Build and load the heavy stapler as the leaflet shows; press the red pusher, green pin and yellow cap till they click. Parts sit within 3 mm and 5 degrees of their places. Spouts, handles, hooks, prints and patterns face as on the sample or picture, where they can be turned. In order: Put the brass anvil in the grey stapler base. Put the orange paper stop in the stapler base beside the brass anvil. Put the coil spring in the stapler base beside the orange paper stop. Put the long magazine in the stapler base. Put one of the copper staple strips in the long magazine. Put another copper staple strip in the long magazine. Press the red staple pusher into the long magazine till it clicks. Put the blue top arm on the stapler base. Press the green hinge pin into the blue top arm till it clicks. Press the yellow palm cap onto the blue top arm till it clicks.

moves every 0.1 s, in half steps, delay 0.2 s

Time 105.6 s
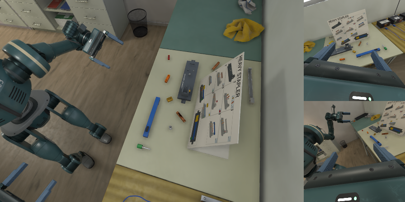C561 R392638265540521589589516457110e310669228 L446632382583538459445539426110e372665449

hold
B503502500
B510507500
B520515500
B531522500
B539528500
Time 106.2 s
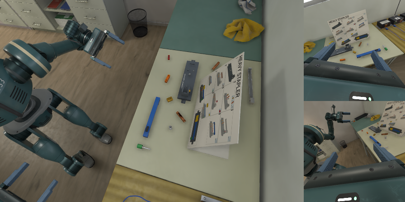C561 R395637265540521589589515457110e312669228 L449632382583538459445539426110e374665449

B545532500
B548534500
B548535500
B546533500
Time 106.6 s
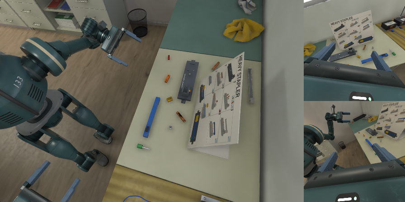C561 R416638267540521589589516457110e330669229 L469632383583538459445539426110e392665450

B542530500
B536526501
B527520501
B517512500
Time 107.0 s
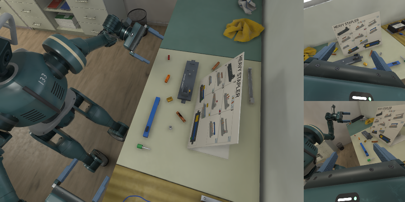C561 R439638268540521589589516457110e354669231 L493632384583539459445539426110e416665451

B507505500
hold
hold
hold
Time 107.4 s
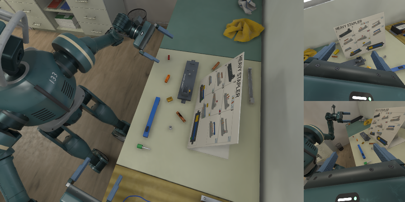C561 R447638268540521589589516457110e365669231 L501632385583539459445539426110e426665452

hold
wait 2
L506510496499498502460
L514522493498494504460
L526542485496486509460
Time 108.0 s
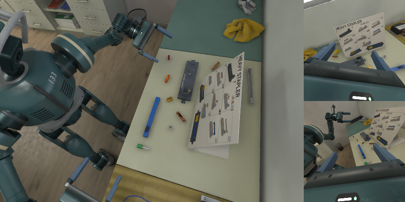C561 R447638269540521589589516457110e364669231 L500632385583538459445539426110e426665452

L534560480495476517460
L534576475492468525460
L527582472488462530460
L517588470485458531467
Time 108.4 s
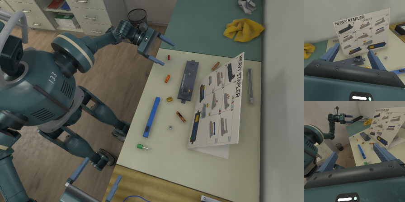C561 R447638269540521589589516457110e365669231 L505640382584543466450534420082e429662452

L509588469486458529500e571390501
L503572477491468522500
L499550487494478515500
L497540492493482512500e539346479
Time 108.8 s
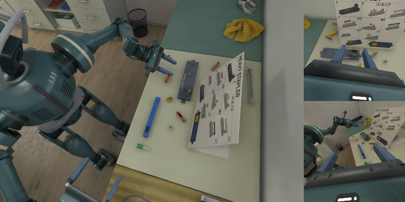C561 R447638269540521589589516457110e365669231 L509658376580558486470518406046e442645453

L496538494494482510500e537348463
L496540490495484511500e538386449
L497552486494478515500e549408427
L493576480490466520500e568420392
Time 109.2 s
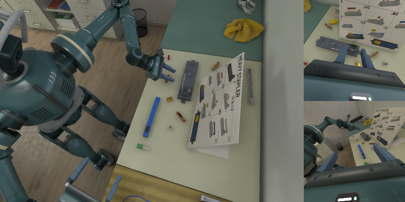C561 R447638269540521589589516457110e364669232 L509668374576565495484512402040e451615448

L488596476489456521500e579452377
L487602475487452521500e571496385
L487594479488452519500e558522407
L486584486489456515500
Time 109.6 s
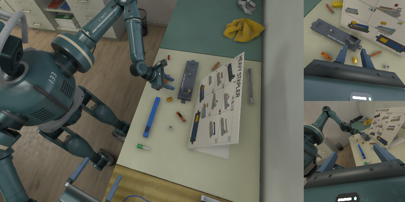C561 R447638269540521589589516457110e365669231 L507683371567574508505506400040e464600428

L489564489492466510500
L493544495493478506500
L499524497494490504500
L498510499497496501500
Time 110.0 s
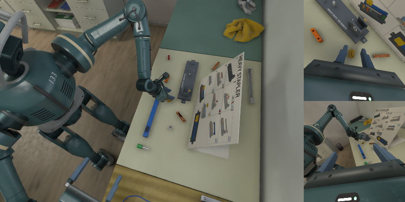C561 R447638269540521589589516457110e365669231 L505700367554581522535501406040e473605411

hold
hold
hold
L498508504502502501500
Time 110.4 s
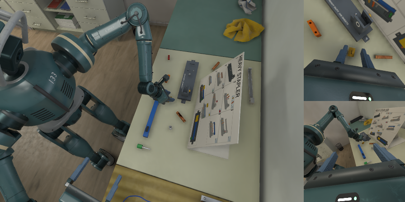C561 R447638269540521589589516457110e365669231 L504703367552582523540500408040e474607410

L498516506
L497524507502502501500
L498526506e505506487
L497524501e507500479
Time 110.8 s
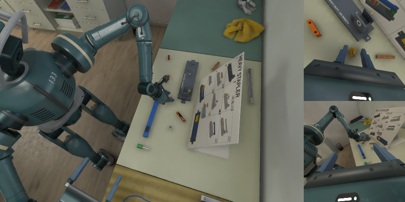C561 R447638269540521589589516457110e365669231 L504705367552582523539501408040e475608409

L498518499e505496476
L500510500e503496488
Le500496494
hold
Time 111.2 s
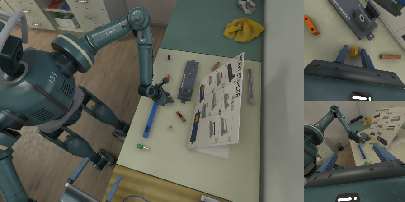C561 R447638269540521589589516457110e365669231 L504710368552582523539501408040e476608406

L500500500500500500470
hold
L500500500
hold
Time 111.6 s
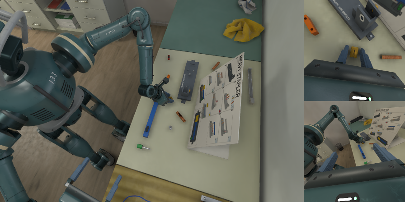C561 R447638269540521589589516457110e365669231 L504710368552582523539501408034e476608405

hold
hold
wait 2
L500486500
L503470503500502500500
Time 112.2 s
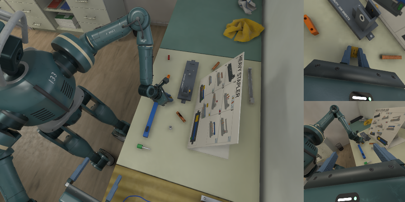C561 R447638269540521589589516457110e365669231 L504710368552582523539501408021e476608405

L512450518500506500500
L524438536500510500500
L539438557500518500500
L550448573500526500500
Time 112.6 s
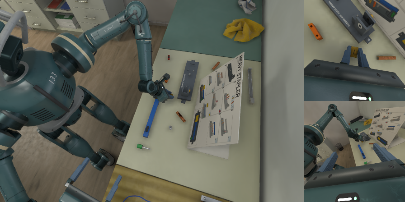C561 R447638268540521589589516457110e365669231 L506702370553582521536501407021e474604409

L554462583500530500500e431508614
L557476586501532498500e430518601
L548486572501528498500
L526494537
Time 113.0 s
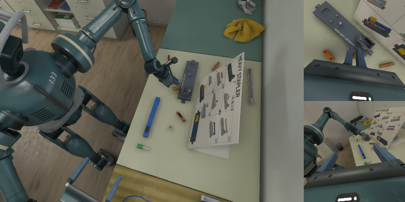C561 R447638269540521589589516457110e365669231 L516693386555583511519500402010e462602432

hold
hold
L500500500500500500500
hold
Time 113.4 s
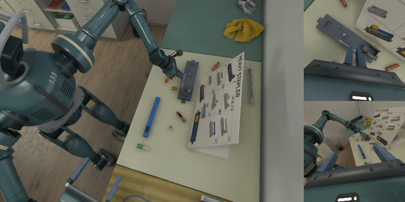C561 R447638268540521589589516457110e365669231 L521692392556582505509500400010e455605441

L499502497500500500530
L491504490
L482510480
L474520470
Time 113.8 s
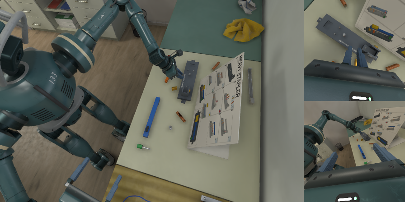C561 R447638269540521589589516457110e365669231 L521692392556583505509500400016e455605441

L469530465
L471540466
L476546475
L481548483
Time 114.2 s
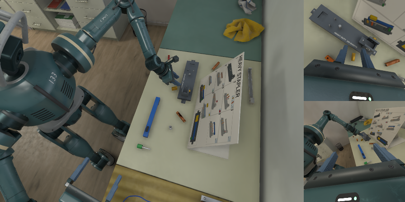C561 R447638269540521589589516457110e365669231 L515697386556582505509500400040e458606439

L487542490
L494532493
L499522493
L502512490
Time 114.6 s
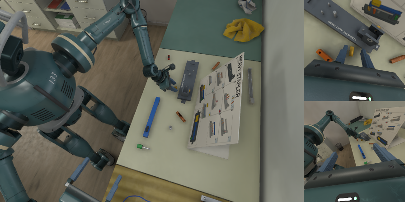C561 R447638269540521589589516457110e365669231 L511706383556582506509500400040e463610433

L502502486
L502494486
L502492486
L502494486
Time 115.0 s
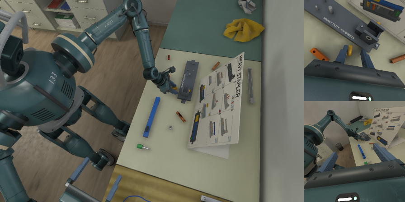C561 R447638269540521589589516457110e365669231 L512708380556582505509500400040e466611430

L502496486
L501494487
L502490490
L500486500
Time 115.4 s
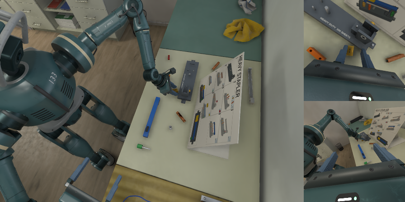C561 R447638269540521589589516457110e365669231 L512707377556582505509500400040e467609428

L501486509
L499492519e488496519
L499498519e489498517
L500500511
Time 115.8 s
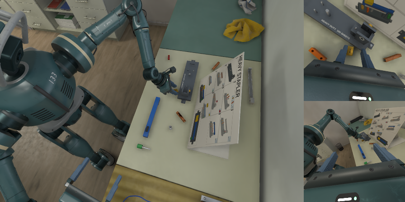C561 R447638269540521589589516457110e365669231 L512704378556582505509500400040e466608428

hold
hold
hold
L497506501500496500491
L497514501500492500500
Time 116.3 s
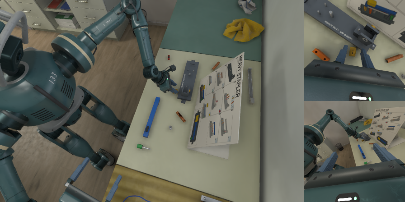C561 R447638269540521589589516457110e365669231 L512704380556582505509500400040e465608431

L497522501502492501500
L497524501
L499522502
L500516500
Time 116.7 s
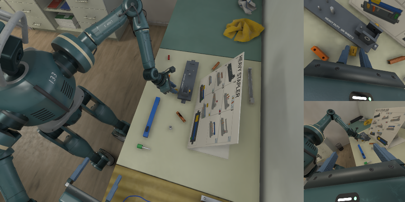C561 R447638269540521589589516457110e365669231 L511707380556583508513501401031e467609428

L500508500
L500502500
hold
L500500500500500500479
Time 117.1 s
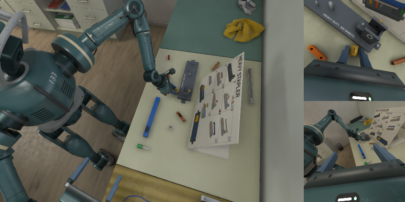C561 R447638269540521589589516457110e365669231 L511710380556583508513501401031e468611427

L500500500
hold
hold
hold
hold
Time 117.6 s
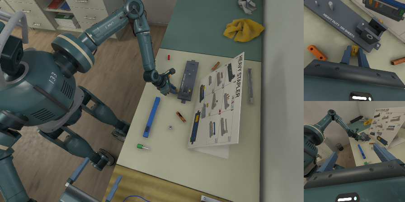C561 R447638269540521589589516457110e365669231 L511710380556583508513501401021e468611427

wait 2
L501486503
L505470509500502500500
L517452527500508500500
L530444547500514500500e442486571
L544452566498518499500e435496575
